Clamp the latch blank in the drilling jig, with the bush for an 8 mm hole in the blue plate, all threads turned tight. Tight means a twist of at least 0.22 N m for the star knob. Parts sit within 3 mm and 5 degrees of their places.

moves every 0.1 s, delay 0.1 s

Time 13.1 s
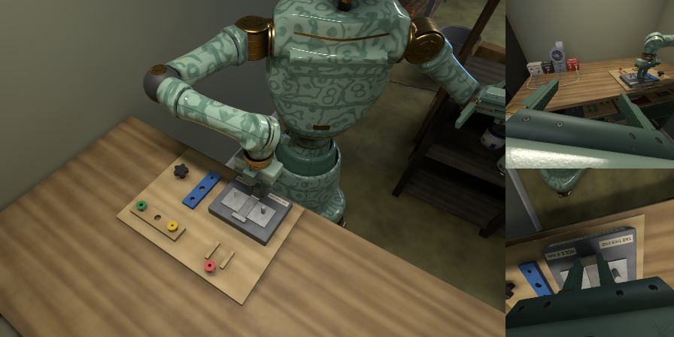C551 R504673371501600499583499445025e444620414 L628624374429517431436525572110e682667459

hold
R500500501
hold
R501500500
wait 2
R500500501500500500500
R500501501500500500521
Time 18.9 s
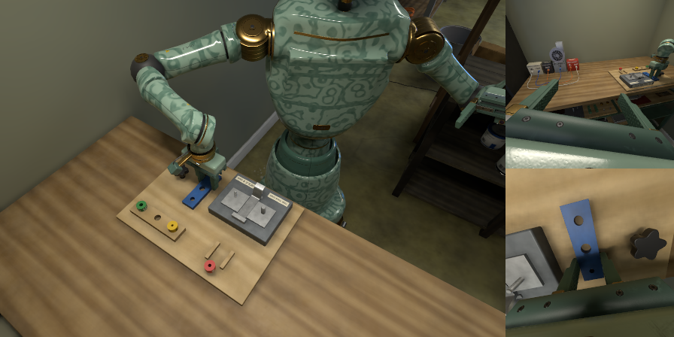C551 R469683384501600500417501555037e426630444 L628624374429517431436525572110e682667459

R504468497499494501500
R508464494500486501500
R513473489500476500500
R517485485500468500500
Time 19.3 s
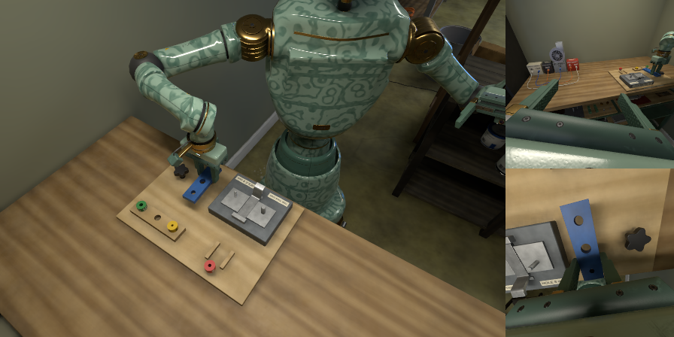C551 R470672383500600500411500546037e427627441 L628624374429517431436525572110e682667459

R519491484500464500500
R519491485499464500500
R519492485499464500500
R519492485499463500500
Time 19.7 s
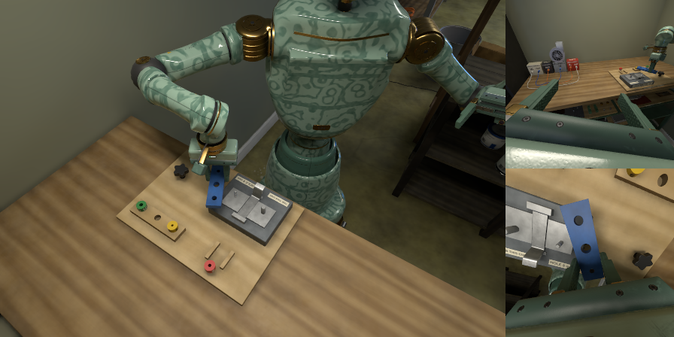C551 R478667377500600500400500498037e431625431 L628624374429517431436525572110e682667459

R519491484500463500500
R519491484500464500500
R518492486499467500500
R516493488499470499500
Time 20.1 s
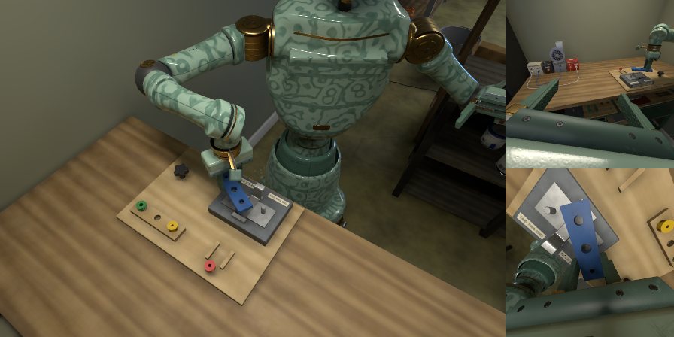C551 R487664370499600501416500446037e437622422 L628624374429517431436525572110e682667459

R513497490499475499500
R510502492500480500500
R506507496500489500500
R502509499
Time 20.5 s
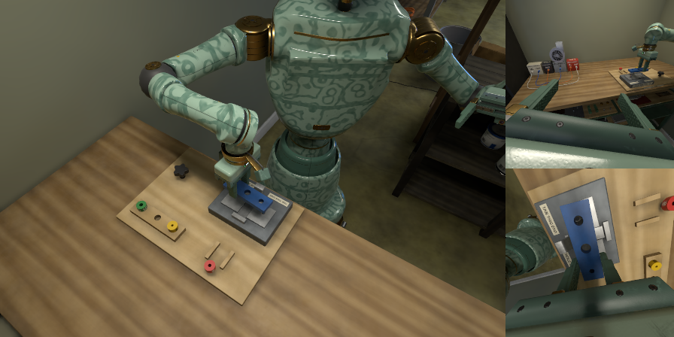C551 R492664366499600500442500418037e441620416 L628624374429517431436525572110e682667459

R500506501499500499500
R500501501
hold
hold
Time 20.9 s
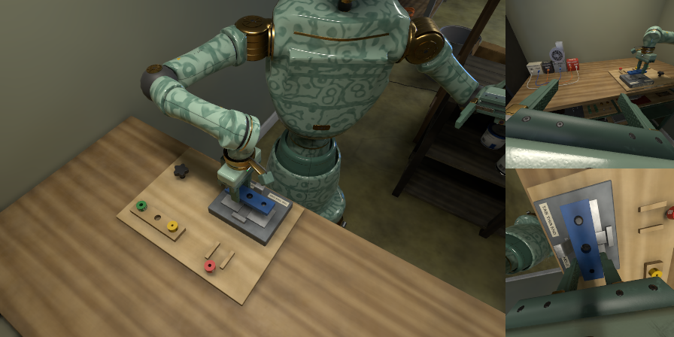C551 R493667365500600500445500417037e441622416 L628624374429517431436525572110e682667459

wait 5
R500500501500499500500
R500501502
R500503502
R500504502
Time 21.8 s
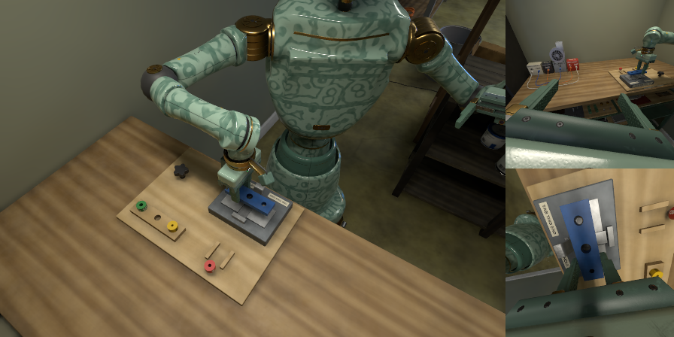C551 R493668366500600500445500416037e441622416 L628624374429517431436525572110e682667459

R500504501
R500503500
R500503501
R501504501
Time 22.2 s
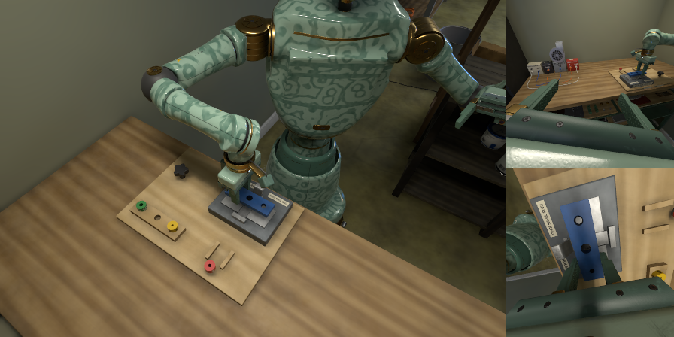C551 R493670366500600500445500416037e441623417 L628624374429517431436525572110e682667459

R500504501
R500504500
R500504500
R501504501
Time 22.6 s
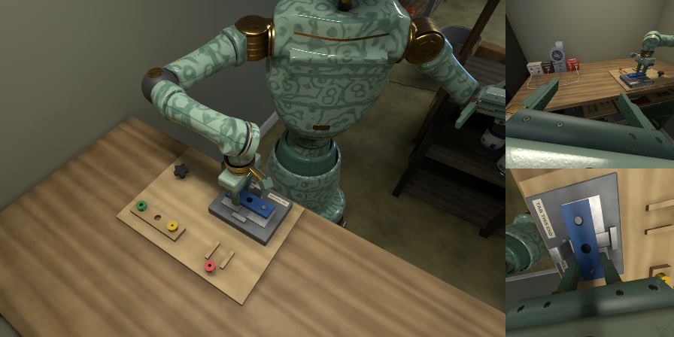C551 R493673366500600500445500416037e441624417 L628624374429517431436525572110e682667459

R500504501
R500502501
hold
hold
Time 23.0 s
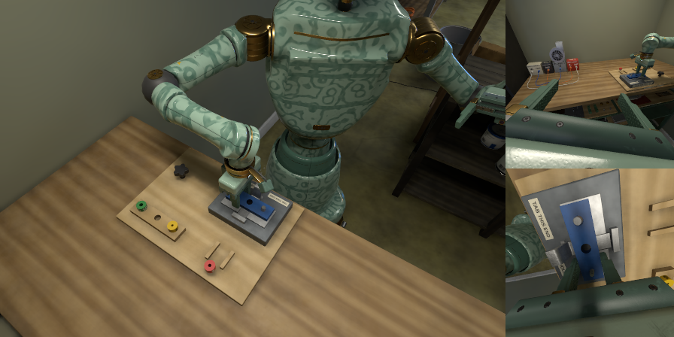C551 R493675366500600500445500416037e441625417 L628624374429517431436525572110e682667459

R500501501501500500510
hold
R500500500500500500500
hold
R500494500
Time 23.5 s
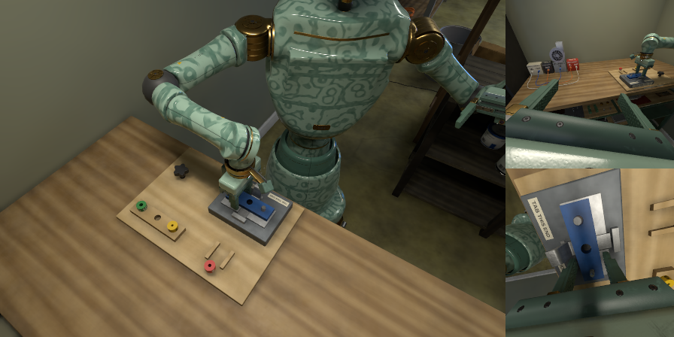C551 R493675366499600501445500416047e441625417 L628624374429517431436525572110e682667459

R500485501
R497478495498503499500
R492475484495508498500
R486481472491514497500e499501501
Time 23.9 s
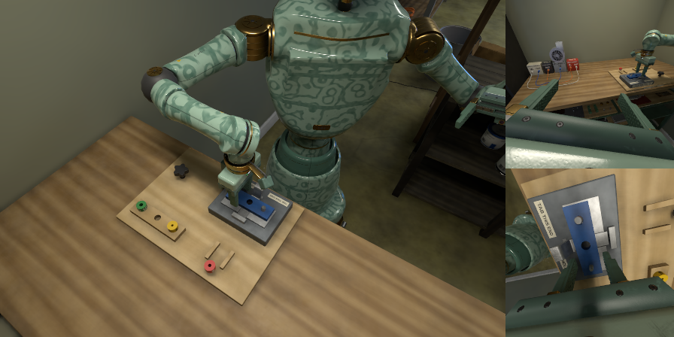C551 R492670365500600499444499417047e441623417 L628624374429517431436525572110e682667459

R480492461487519495500
R476502454485522492500
R474504452484524490500
R475503454485523490500
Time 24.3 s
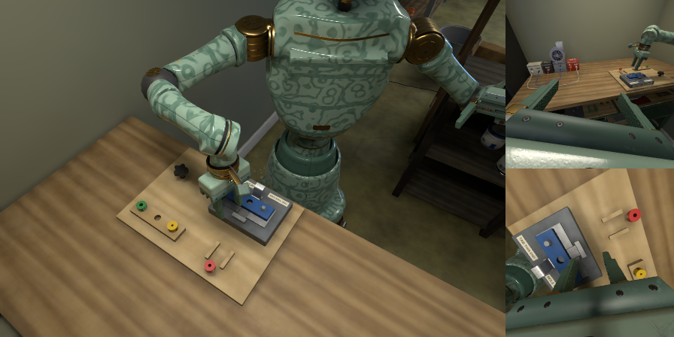C551 R485665350506598483425493435047e440626418 L628624374429517431436525572110e682668459

R477503458486521490500
R482505463488517491500
R486508470491513492500
R491510480494509495500
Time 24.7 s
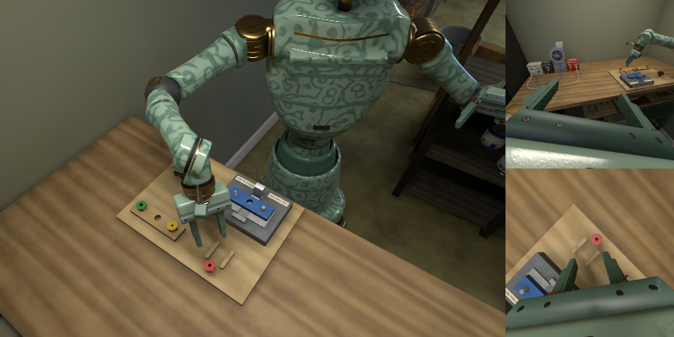C551 R476667331513592462408497462047e441632418 L628624374429517431436525572110e682667459

R496512490496504498500
R500510496
hold
hold
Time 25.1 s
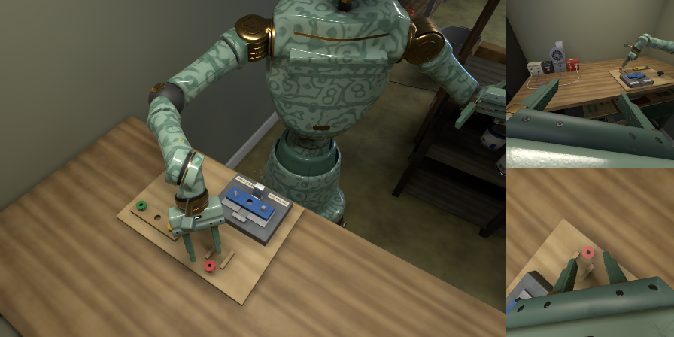C551 R474671325514589456405500469047e442636417 L628624374429517431436525572110e682667459

hold
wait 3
R499499501
hold
hold
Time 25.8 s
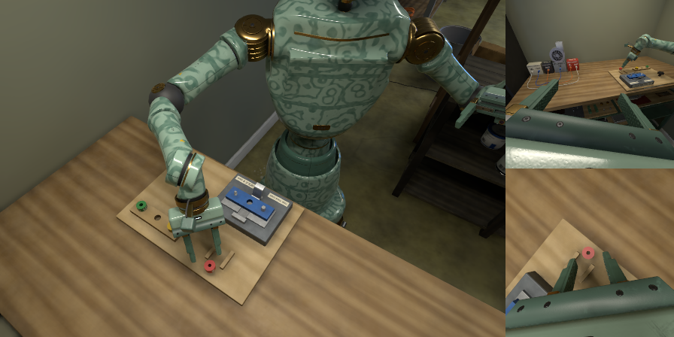C551 R474672325514589456405500469047e442636417 L628624374429517431436525572110e682668459

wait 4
R503508495
R505516491501500499500
R505518491
R503514493500500500500
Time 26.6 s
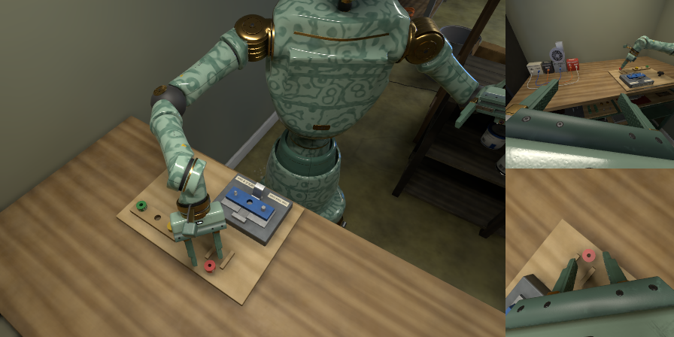C551 R475675323515589457405501469047e444637416 L628624374429517431436525572110e682668459

R501507496
hold
hold
R500499501500500500464
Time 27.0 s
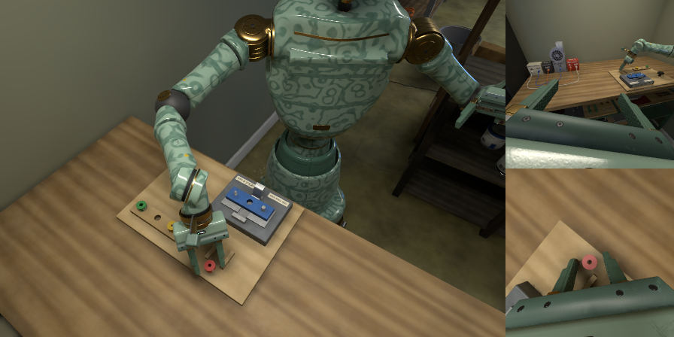C551 R476679321515589457405501469047e446639414 L628624374429517431436525572110e682667459

hold
hold
hold
hold
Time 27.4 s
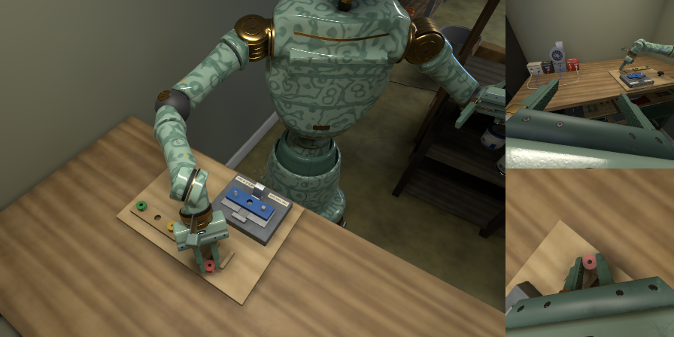C551 R476679321515589457405501469023e446639414 L628624374429517431436525572110e682667459

hold
R500488500
R501475501
R504463507500503500500
R509460515500506500500
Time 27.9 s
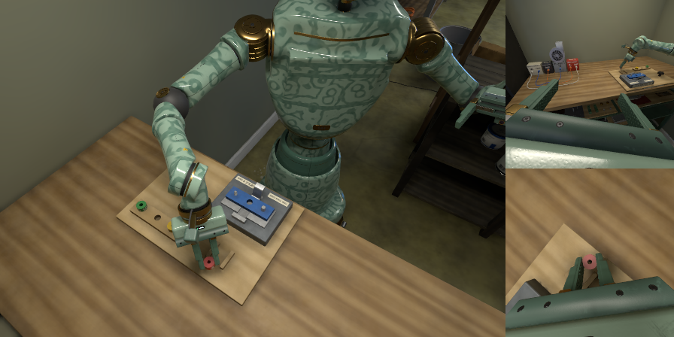C551 R476672322515589457405501469023e446636414 L628624374429517431436525572110e682668459

R518471529501510500500
R526486543502515500500
R530494549501518500500
R530496550501518500500
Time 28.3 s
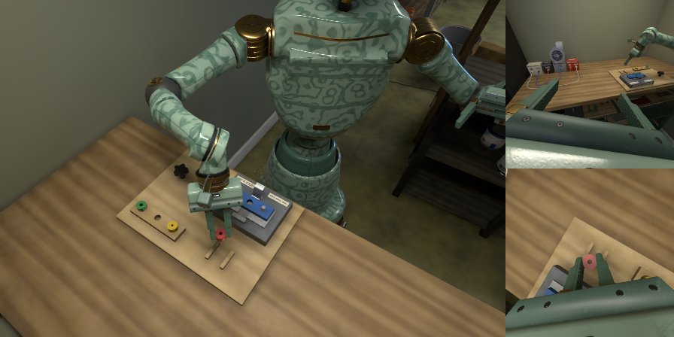C551 R484662336506589455401500487023e441631418 L628624374429517431436525572110e682668459

R529496548501517500500
R527497544500516499500
R523501537500513499500e501491498
R518505529500510500500e501487497
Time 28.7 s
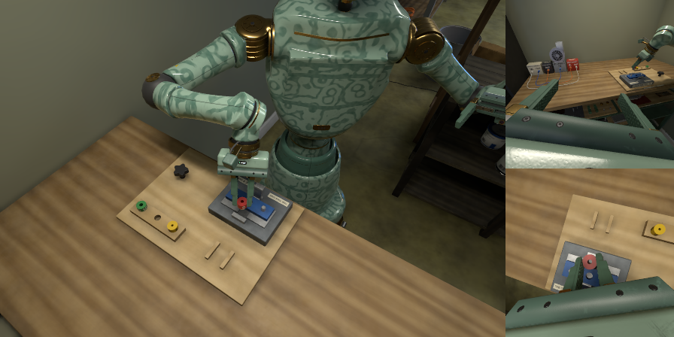C551 R495661355496589455401501511023e439630420 L628624374429517431436525572110e682668459

R510509517500506500500e501494498
R504513507
R501509502
hold
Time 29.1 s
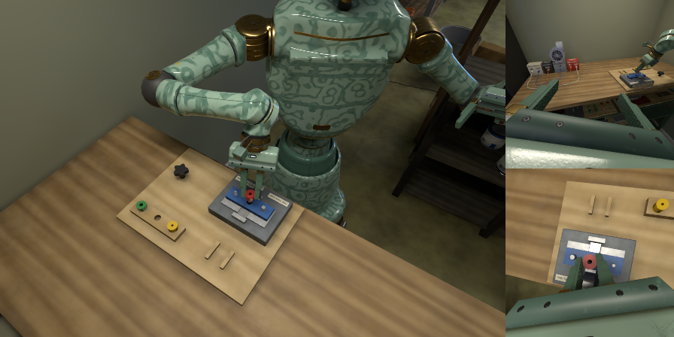C551 R499665361492589455402501519023e439628419 L628624374429517431436525572110e682667459

hold
hold
R500500500
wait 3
R499501501
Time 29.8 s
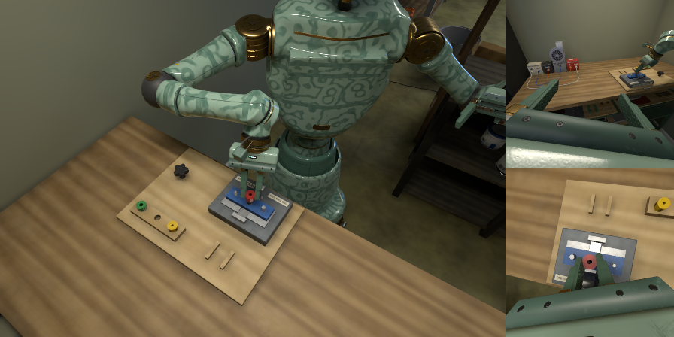C551 R499665361492589455402501519023e439628420 L628624374429517431436525572110e682667459

R499503501
R499504501
R499504500
R499504500
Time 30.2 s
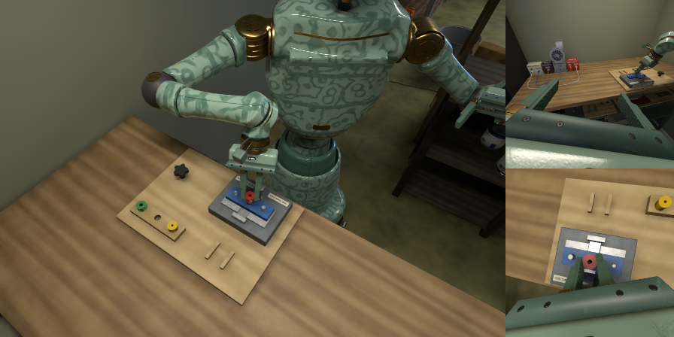C551 R498667361492589455402501519023e439629420 L628624374429517431436525572110e682667459

R499504501
R500505501
R500506501
R500507500
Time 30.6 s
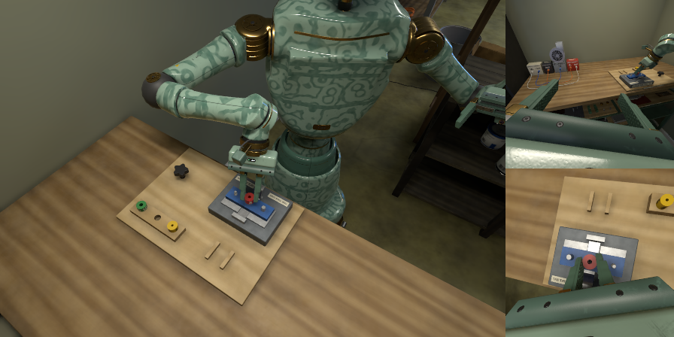C551 R498668361492589455402501519023e439630420 L628624374429517431436525572110e682667459

R500507500
R500507500
hold
hold
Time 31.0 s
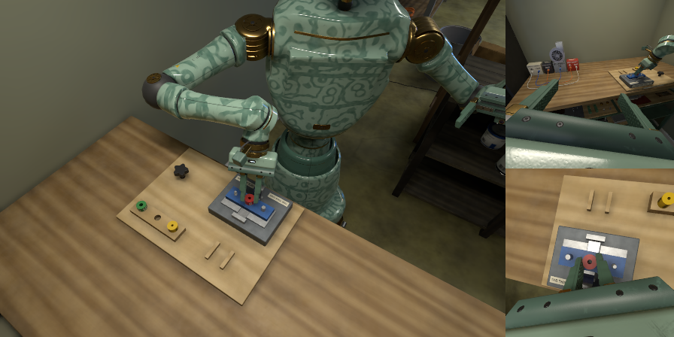C551 R498669361492589454402501519023e439631421 L628624375429517431436525572110e682667459

hold
R500502500
R500500500501500500515
hold
R500499500
hold
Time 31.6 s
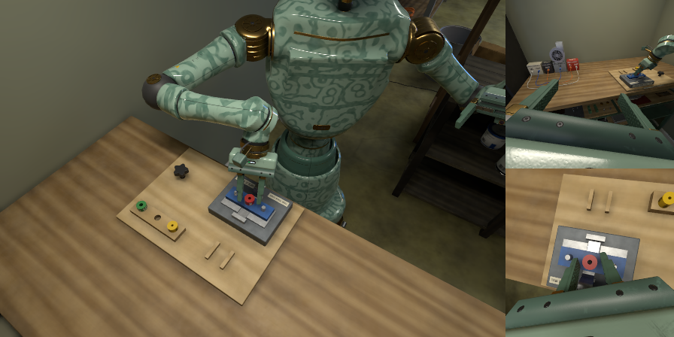C551 R498670361492589455402500519038e439631420 L628624374429517431436525572110e682667459

R500497501
R500492500
R500487500
R500490499
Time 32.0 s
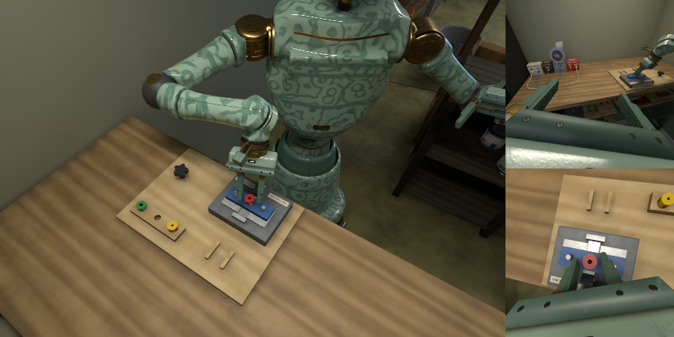C551 R498668361492589455402501519038e439630420 L628624374429517431436525572110e682667459

R499495497
hold
hold
hold
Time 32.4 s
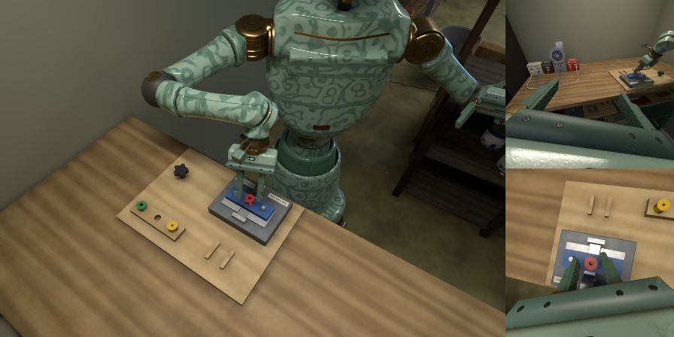C551 R498665360492589455402501519038e439629420 L628624374429517431436525572110e682667459

R500499500500500500474
hold
hold
R500500501
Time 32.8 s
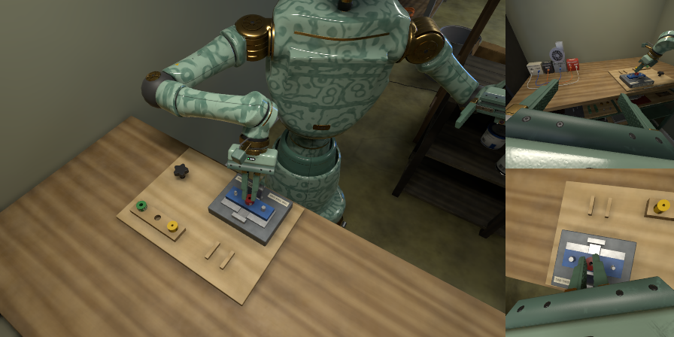C551 R498665360492589455402501519012e439629420 L628624374429517431436525572110e682667459

R500502501
R500505501
R500507501
R500508500
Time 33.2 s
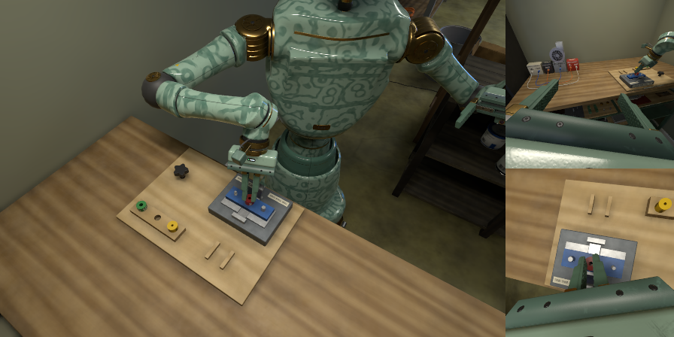C551 R498666360492589455402501519012e439629420 L628624374429517431436525572110e682667459

R500511501
R499514500
R499514500
hold
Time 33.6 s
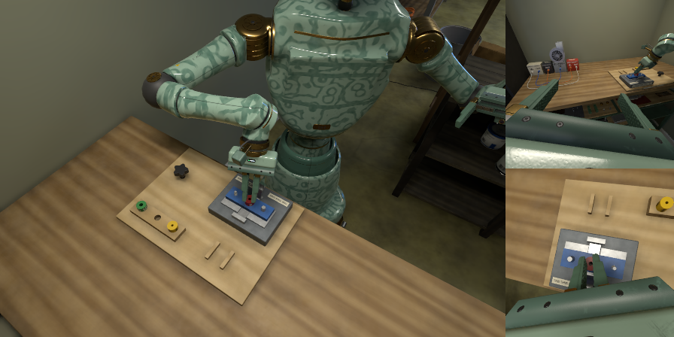C551 R498667360492588454402501519012e439630420 L628624375429517431436525572110e682667459

hold
R499514500
R499516500
R499517500
R499518500e500503500
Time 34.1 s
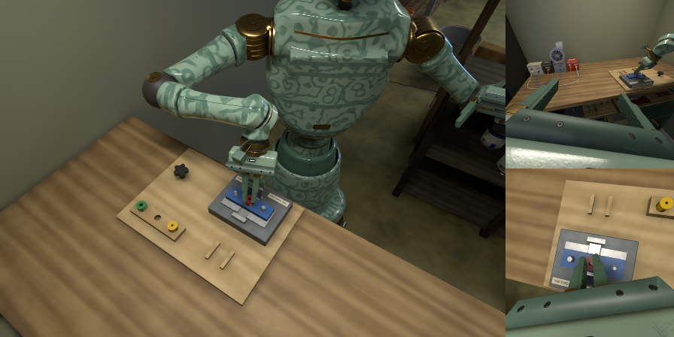C551 R498667360492588453402501519012e439630420 L628624375429517431436525572110e682667459

R499519500e500502500
hold
hold
hold
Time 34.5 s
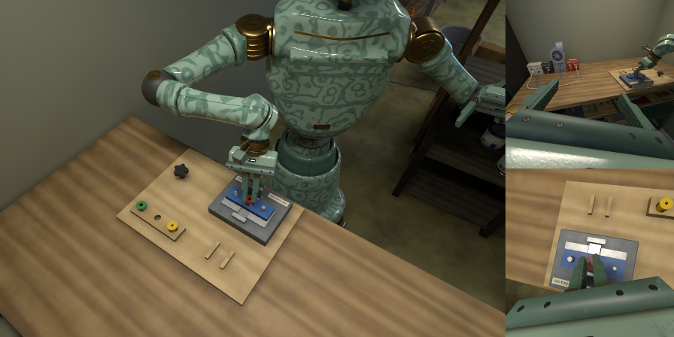C551 R498667360492587452402501519012e439629420 L629624375429517431436525572110e682668459

hold
R499520500
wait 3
R499509500
R499499501504500500503
R496493505504497501500
R492489511504491503506
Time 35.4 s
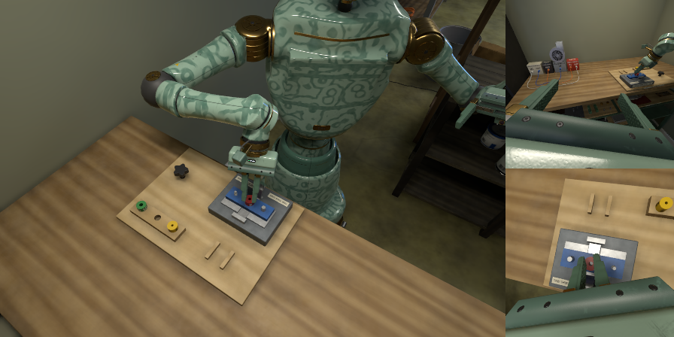C551 R498667361492589455402500518015e439628420 L628624374429517431436525572110e682668459

R483492517507483506500
R475498519510475509508
R469502520511470510500
R467502522511467510508
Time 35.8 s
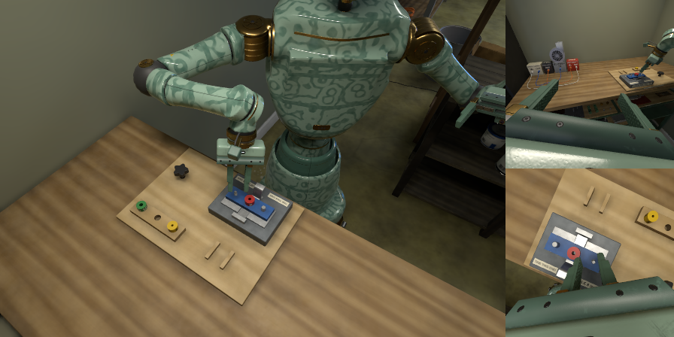C551 R489665367493593463401489489029e434624426 L628624374429517431436525572110e682667459

R467502523512466509500
R467503523512465508508
R466503522511465507500
R466503522511465506508
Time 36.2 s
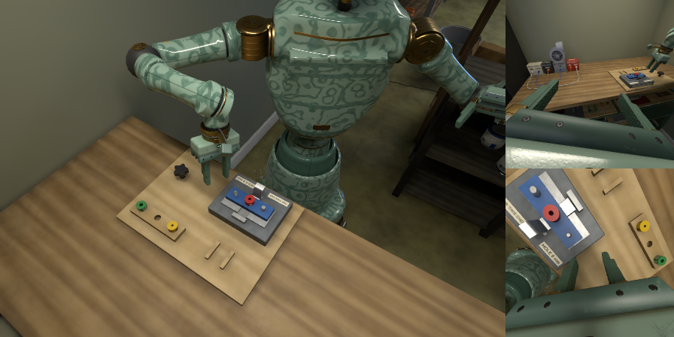C551 R475666376496597476422482440045e427621440 L628624374429517431436525572110e682667459

R467503522510464505500
R467503522510464504507
R469502521509466502500
R471502519509469501504
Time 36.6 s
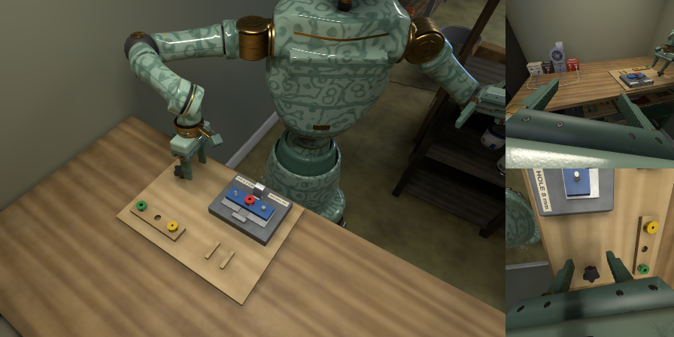C551 R460667385499599488464489407060e423620452 L628624374429517431436525572110e682667459

R475503517507473501500
R480504514506478500500
R487506509504486500500
R494507505502492500500
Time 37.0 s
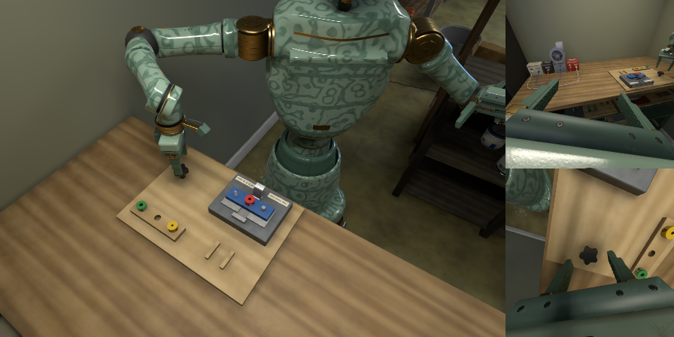C551 R450668391501600498500498400064e422620459 L628624374429517431436525572110e682667459

R497505502
R499502501
hold
hold
hold
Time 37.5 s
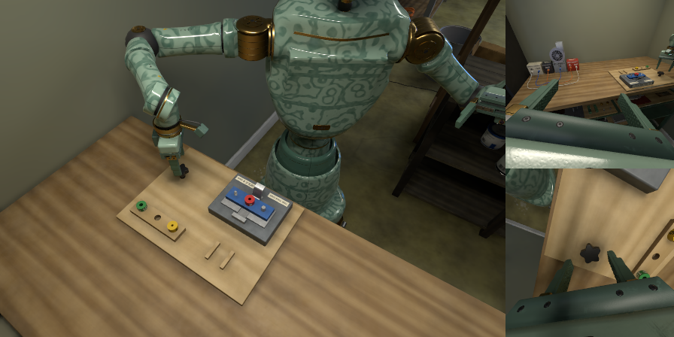C551 R449670392501600499504499400064e421620460 L628624374429517431436525572110e682667459

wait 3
R500509500
R500518499501500501500
R500519499
R500514499
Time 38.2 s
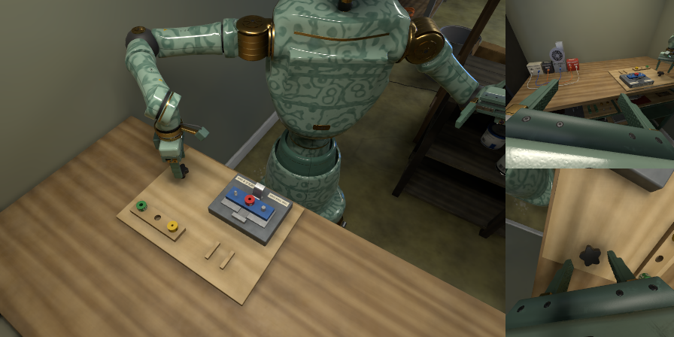C551 R449674392500600500504500400064e422620460 L628624374429517431436525572110e682667459

R500508500
hold
hold
R500500501500500500468
